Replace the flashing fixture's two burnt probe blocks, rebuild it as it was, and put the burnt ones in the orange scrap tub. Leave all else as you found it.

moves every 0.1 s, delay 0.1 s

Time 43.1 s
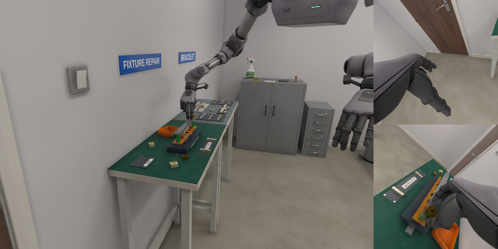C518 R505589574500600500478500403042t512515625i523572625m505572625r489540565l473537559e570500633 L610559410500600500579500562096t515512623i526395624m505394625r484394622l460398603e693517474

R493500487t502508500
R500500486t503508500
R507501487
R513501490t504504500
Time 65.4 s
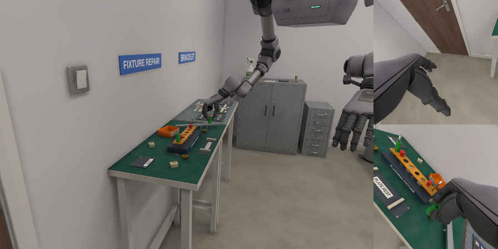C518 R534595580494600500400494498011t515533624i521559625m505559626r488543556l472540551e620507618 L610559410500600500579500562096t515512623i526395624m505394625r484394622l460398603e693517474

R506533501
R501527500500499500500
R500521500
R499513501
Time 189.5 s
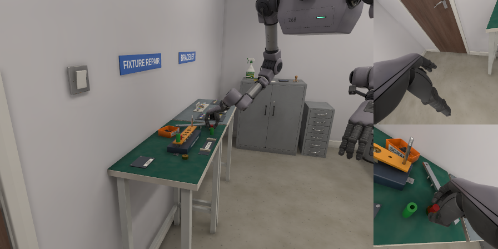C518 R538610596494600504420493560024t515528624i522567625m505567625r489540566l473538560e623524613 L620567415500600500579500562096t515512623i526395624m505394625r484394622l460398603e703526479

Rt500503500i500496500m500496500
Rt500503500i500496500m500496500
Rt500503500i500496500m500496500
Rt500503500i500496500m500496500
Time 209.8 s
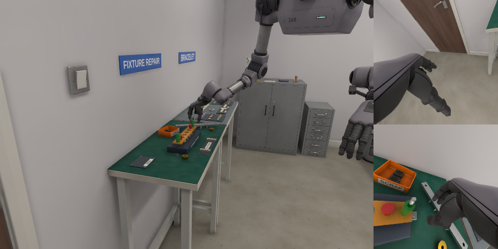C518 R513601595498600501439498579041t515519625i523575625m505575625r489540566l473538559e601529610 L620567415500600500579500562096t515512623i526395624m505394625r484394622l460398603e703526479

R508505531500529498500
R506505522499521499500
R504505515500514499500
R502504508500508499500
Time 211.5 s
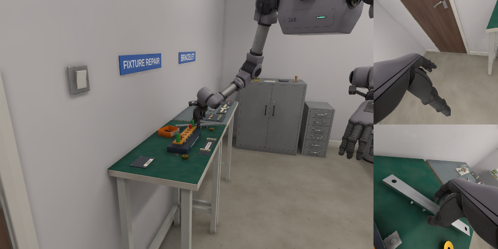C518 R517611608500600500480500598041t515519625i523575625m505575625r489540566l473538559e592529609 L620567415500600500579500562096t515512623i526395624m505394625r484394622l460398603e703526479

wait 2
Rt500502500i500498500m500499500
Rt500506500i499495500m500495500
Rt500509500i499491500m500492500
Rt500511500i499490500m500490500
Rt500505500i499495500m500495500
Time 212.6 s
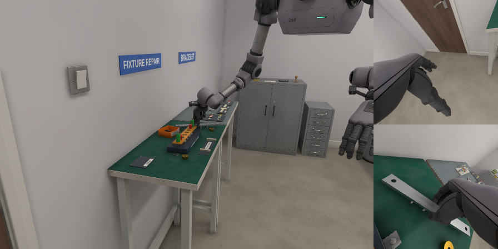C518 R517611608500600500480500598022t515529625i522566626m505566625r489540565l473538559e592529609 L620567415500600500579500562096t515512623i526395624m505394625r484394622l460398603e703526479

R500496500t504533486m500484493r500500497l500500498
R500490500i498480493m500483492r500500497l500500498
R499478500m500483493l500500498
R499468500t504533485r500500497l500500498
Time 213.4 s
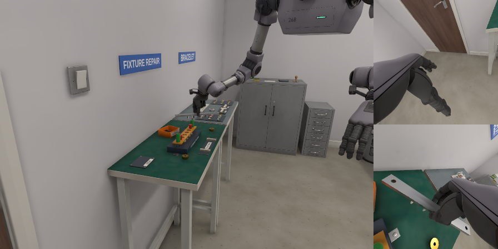C518 R516592604500600500474500596020t514531624i522565625m505566625r488541558l473539554e594527616 L620567415500600500579500562096t515512623i526395624m505394625r484394622l460398603e703526479

R490465465500482500500r500501499l500501498
R490471464500482500500
R489482465500482499500
R489493465500482500500r500501499l500501499
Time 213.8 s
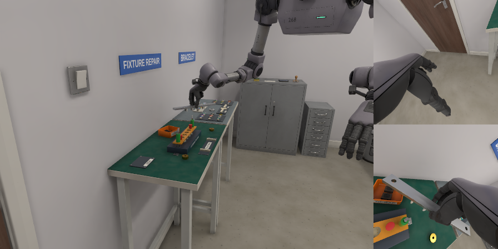C518 R511577589500600500449500586020t515531624i522565625m505566625r488542557l472540552e595529611 L620567415500600500579500562096t515512623i526395624m505394625r484394622l460398603e703526479

R490498465500482500500
R490500464500481500500
R489500464499482500500
R490500465499482500500
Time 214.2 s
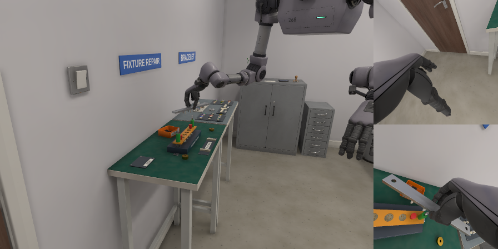C518 R507577573501600501427500568020t515531624i522565625m505566625r488543556l472540551e596533599 L620567415500600500579500562096t515512623i526395624m505394625r484394622l460398603e703526479

R490500465499481500500
R489502464500481501500
R490510466500483501500
R491517468499484500500
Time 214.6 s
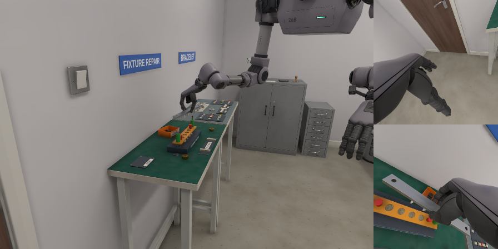C518 R502578558500600501411500545020t515531624i522565625m505566625r488543556l472540551e595534588 L620567415500600500579500562096t515512623i526395624m505394625r484394622l460398603e703526479

R493517476499487500500
R495513485499492500500
R498508493500496500500
hold
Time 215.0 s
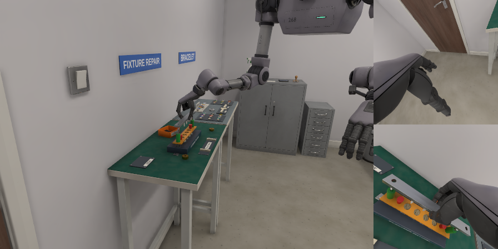C518 R499584548501600500404500530020t515531624i522565625m505566625r488543556l472540551e594534581 L620567415500600500579500562096t515512623i526395624m505394625r484394622l460398603e703526479

hold
hold
hold
hold
hold
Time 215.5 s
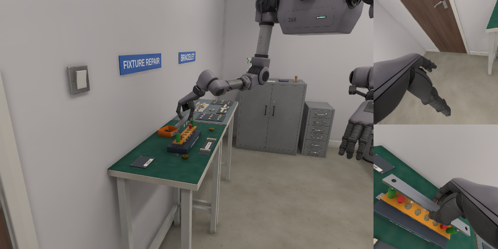C518 R499585548500600501404500529020t515531624i522565625m505566625r488543556l472540551e594535581 L620567415500600500579500562096t515512623i526395624m505394625r484394622l460398603e703526479

R499501501499500501500
R499503501
R500504501500501501500
R500504500
R500503499
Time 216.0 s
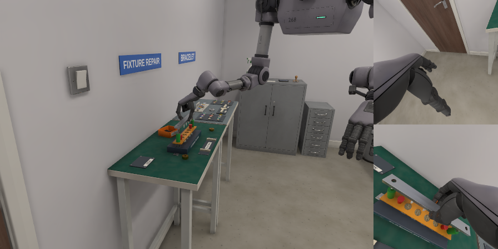C518 R499586549499600500404499529020t515531624i522565625m505566625r488543556l472540551e595535581 L620567415500600500579500562096t515512623i526395624m505394625r484394622l460398603e703526479

R500501498
R501500499
R501500501
R500500502
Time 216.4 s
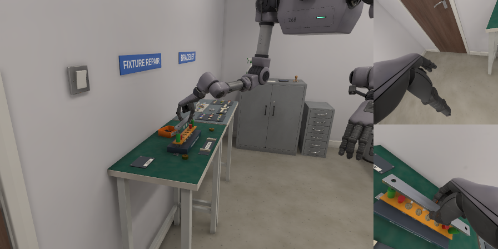C518 R499587548499600500405499530020t515531624i522565625m505566625r488543556l472540551e595535581 L620567415500600500579500562096t515512623i526395624m505394625r484394622l460398603e703526479

R499500502
R498500501
R498500500
R498500499
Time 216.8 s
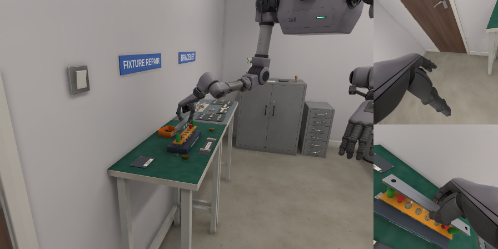C518 R499587549499600500405499530020t515530624i522565625m505565625r488543556l472540551e595535581 L620567415500600500579500562096t515512623i526395624m505394625r484394622l460398603e703526479

R498499498
R499500499
R500500500
R500500501t506534485
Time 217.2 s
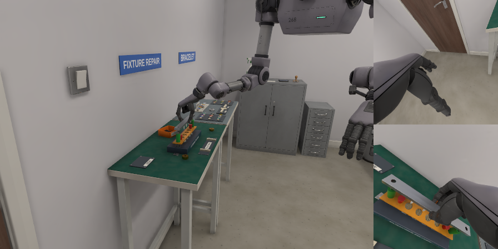C518 R499588548499600500405499530020t515530624i522565625m505565625r488543556l472540551e594535581 L620567415500600500579500562096t515512623i526395624m505394625r484394622l460398603e703526479

hold
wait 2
R500502500
R500505500
R500506500
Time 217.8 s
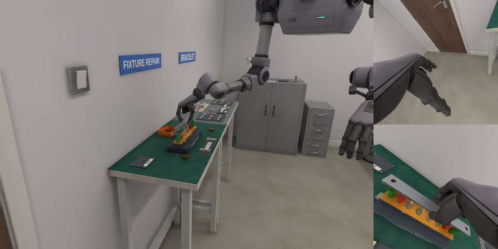C518 R499588549499600500405499530020t515530624i522565625m505565625r488543556l472540551e595535581 L620567415500600500579500562096t515512623i526395624m505394625r484394622l460398603e703526479

R500505500
R500504499
hold
R500500499
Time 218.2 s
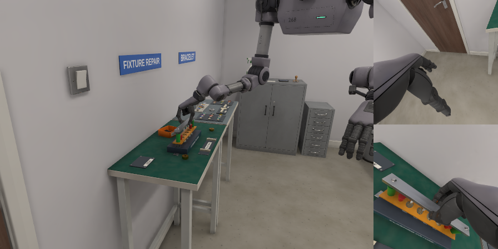C518 R499591548499600500405499530020t515530624i522565625m505565625r488543556l472540551e595535581 L620567415500600500579500562096t515512623i526395624m505394625r484394622l460398603e703526479

R501500501
hold
R499500502
R498500501
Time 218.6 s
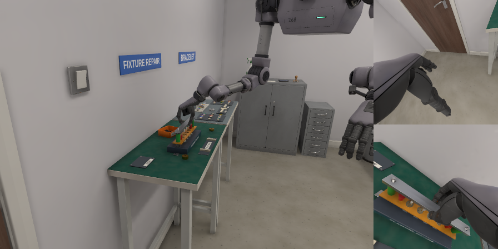C518 R499591549499600500405499530020t515530624i522565625m505565625r488543556l472540551e595535581 L620567415500600500579500562096t515512623i526395624m505394625r484394622l460398603e703526479

R498500500
R498500499
R498499498
R499500499
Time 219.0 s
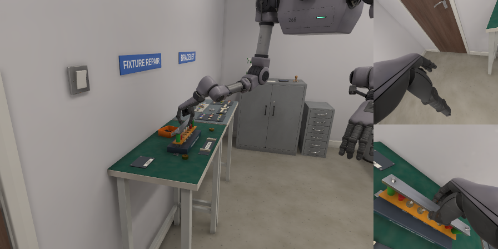C518 R499591549499600500405499530020t515530624i522564625m505565625r488543556l472540551e594534581 L620567415500600500579500562096t515512623i526395624m505394625r484394622l460398603e703526479

R500500500
R500500500
hold
hold
R500502500
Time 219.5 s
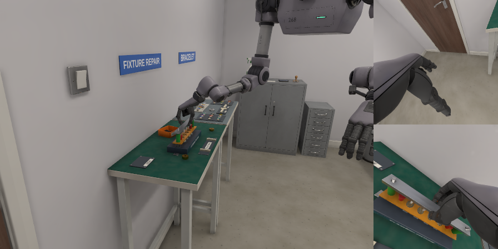C518 R499592548499600500405499530020t515530624i522565625m505565625r488543556l472540551e594535581 L620567415500600500579500562096t515512623i526395624m505394625r484394622l460398603e703526479

R500504500
R500503500
R500502500
hold
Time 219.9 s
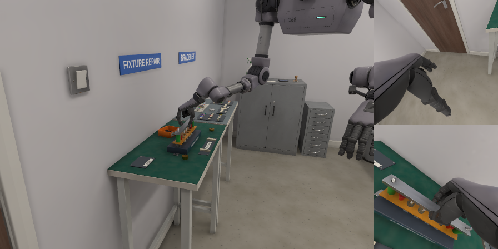C518 R499593548499600500405499530020t515530624i522565625m505565625r488543556l472540551e594534581 L620567415500600500579500562096t515512623i526395624m505394625r484394622l460398603e703526479

hold
R500502500t503518494i499491497m500491496
Rt500499500i500499500m500499500
Ri500501500m500501500
hold
R501501500t500501500i500501500m500501500
Rt501500500i500501500m500501500
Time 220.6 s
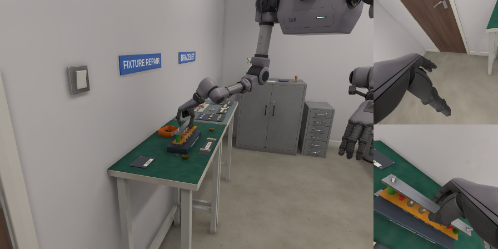C518 R499593548499600500405499530024t515527624i522566625m505566625r488543556l472540551e594535581 L620567415500600500579500562096t515512623i526395624m505394625r484394622l460398603e703526479

Rt500496500i500505500m500505500
Rt500491500i501508500m500509500r500498505l500498504
Ri501508500r500499505l500499504
Rt500495500i500504500m500504500r500500506l500499504
Rt500499500r500499506l500499504
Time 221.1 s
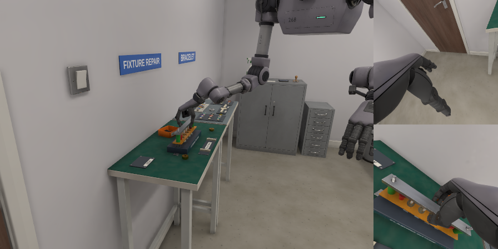C518 R499593548499600500405499530039t515520625i523574626m505574625r488541559l473539554e594535581 L620567415500600500579500562096t515512623i526395624m505394625r484394622l460398603e703526479

Rl500499504
Rr500499503l500499503
hold
R500499500
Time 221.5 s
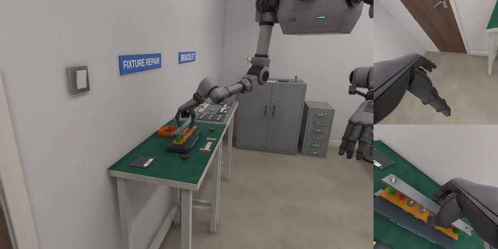C518 R499593548499600500405499530041t515519625i523575626m505575625r489540565l473538559e594535581 L620567415500600500579500562096t515512623i526395624m505394625r484394622l460398603e703526479

Rl500500501
R500496501
R501490502
R504482506
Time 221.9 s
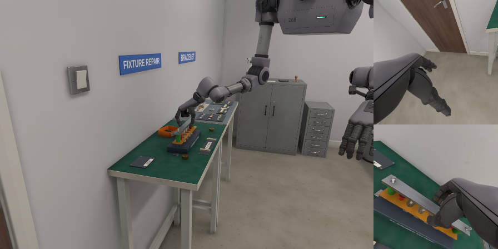C518 R499592549499600500405499530041t515519625i523575626m505575625r489540566l473538560e594535581 L620567415500600500579500562096t515512623i526395624m505394625r484394622l460398603e703526479

R510475512
R517475521
R524483530
R528492535
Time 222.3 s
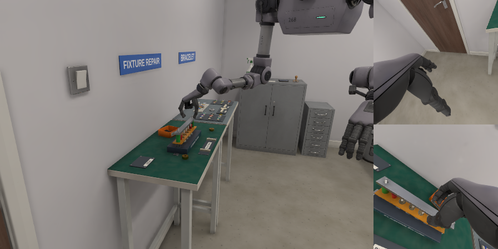C518 R503583554499600500405499530041t515519625i523575626m505575625r489540566l473538560e599534587 L620567415500600500579500562096t515512623i526395624m505394625r484394622l460398603e703526479

R531498538500500499500
R532500540
R531501539
R531506539
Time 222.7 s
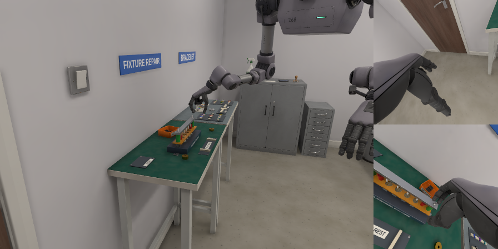C518 R518581572499600500405499530041t515519625i523575626m505575625r489540566l473538560e611530606 L620567415500600500579500562096t515512623i526395624m505394625r484394622l460398603e703526479

R532513540
R530522537
R528531534
R522535528500500499500
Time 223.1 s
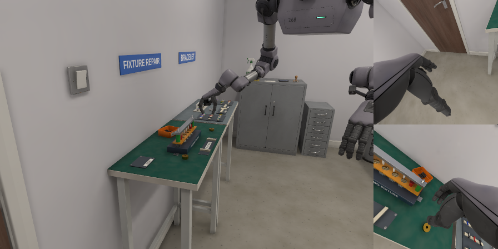C518 R532588589499600500405500530041t515519625i523575626m505575625r489540566l473538560e621519625 L620567415500600500579500562096t515512623i526395624m505394625r484394622l460398603e703526479

R515535519
R509529511
R505521504
R501511501
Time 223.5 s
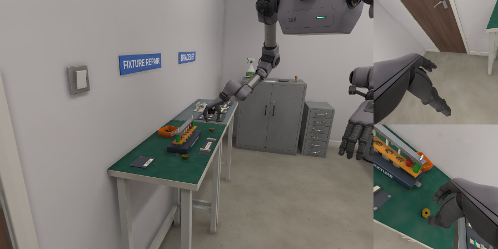C518 R538602596500600500405500530041t515519625i523575626m505575625r489540566l473538560e624516627 L620567415500600500579500562096t515512623i526395624m505394625r484394622l460398603e703526479

hold
hold
R500500500
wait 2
R499505499t500502500i500498500m500498500
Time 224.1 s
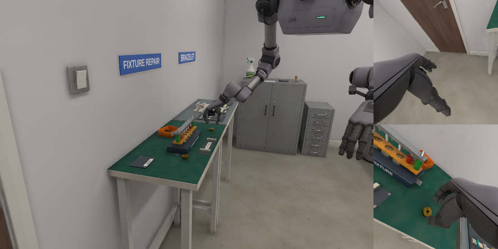C518 R538604596500600500405500530041t515519625i523575626m505575625r489540566l473538560e624517626 L620567415500600500579500562096t515512623i526395624m505394625r484394622l460398603e703526479

R499510499500499500500t500505500i500497500
R499517500t501516497i499492498m500493498r500500498l500500498
R500522501t500502500i500498500m500499500r500500501l500499500
R500519500t500496500i500502500r500500501
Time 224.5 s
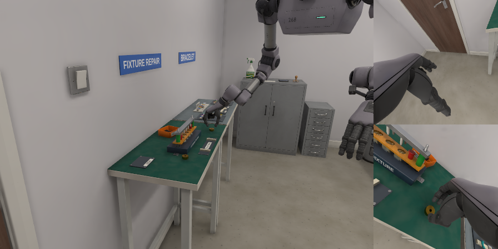C518 R538610596500600500404500529027t515528623i522569625m505571624r489540565l473538559e623519624 L620567415500600500579500562096t515512623i526395624m505394625r484394622l460398603e703526479

R500513500l500500501
R500507500i500502500
hold
hold
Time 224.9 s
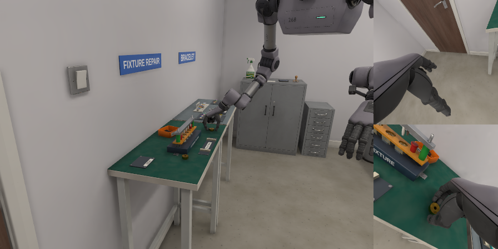C518 R538615596500600500404500529036t515521624i523573625m505573625r489540566l473538560e621521621 L620567415500600500579500562096t515512623i526395624m505394625r484394622l460398603e703526479

hold
Rt500504500i500497500m500497500
Rt500507500i499494500m500493500
Rt500510500i499491500m500490500
Rt500504500i500495500m500495500
Rt500499500i500495500m500500499
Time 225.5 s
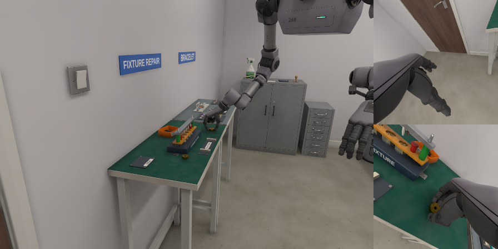C518 R538614596500600500404500529025t515527624i522567625m505567625r489540566l473538560e621521621 L620567415500600500579500562096t515512623i526395624m505394625r484394622l460398603e703526479

Rt501509498i500497499m500496498r500500499l500500499
Rt502521493i499492497m500490496r500500497l500500497
Rt502522493
R500498500t501519494r500500497
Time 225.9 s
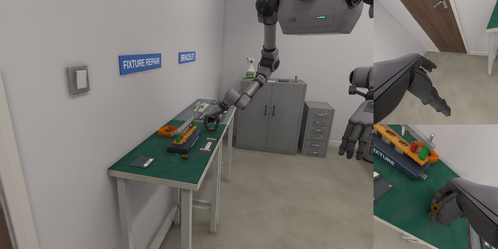C518 R538614596500600500404500529022t515528624i522565625m505565625r489540565l473538559e621521621 L620567415500600500579500562096t515512623i526395624m505394625r484394622l460398603e703526479

R499494500i499491498m500489497r500500497l500500498
R498486499500496500500l500500498
R497475498500490500500m500489496r500500497l500500498
R494467497500483500500l500500498
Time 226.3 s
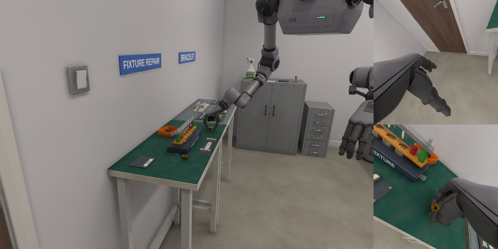C518 R538612596500600500404500527021t515529624i522565625m505566626r489540561l473538556e622520623 L620567415500600500579500562096t515512623i526395624m505394625r484394622l460398603e703526479

R490463495500475500500t502519494i499491497m500488495r500501497l500501498
R487461492500466500500t502522493i499489497m500487495r500501497l500501498
R486461492500460500500t503525491i499488496m500486494l500501498
R485465491500457500500t503526491r500501498l500501498
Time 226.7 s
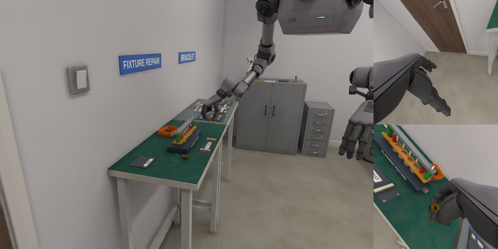C518 R534598594500600500400500497020t515529624i522564625m505565625r488541558l473538553e618510637 L620567415500600500579500562096t515512623i526395624m505394625r484394622l460398603e703526479

R484471490500456500500i499488496
R485480490499458500500t503526490m500486494r500501499l500501499
R487491492499464499500
R488498493500468499500
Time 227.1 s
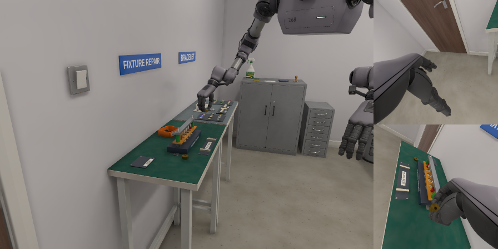C518 R527583590500600500428500431020t515530624i522564625m505565625r488542556l472539551e594492654 L619567415500600500579500562096t515512623i526395624m505394625r484394622l460398603e703526479

R489499493500472500500
R491499495500475500500
R493500496500477500500
R492500496500477500500
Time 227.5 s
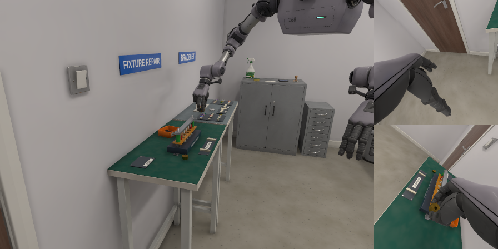C518 R523582587500600500464500407020t515530624i522564625m505565625r488543556l472540551e576485655 L620567415500600500579500562096t515512623i526395624m505394625r484394622l460398603e703526479

R490500494501472499500
R487500492501464499500
R486500489500458499500
R486499489499456499500
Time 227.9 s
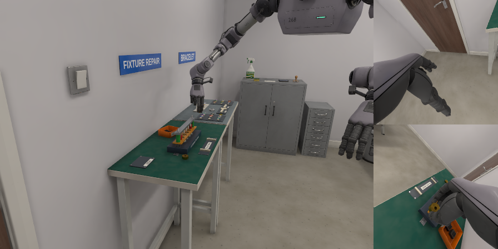C518 R518583584499600501507501400020t515530624i522564625m505565625r488543556l472540551e567489649 L620567415500600500579500562096t515512623i526395624m505394625r484394622l460398603e703526479

R486500489499455499500
R485500489500456499500
R487501490501461500500
R489501492502467500500
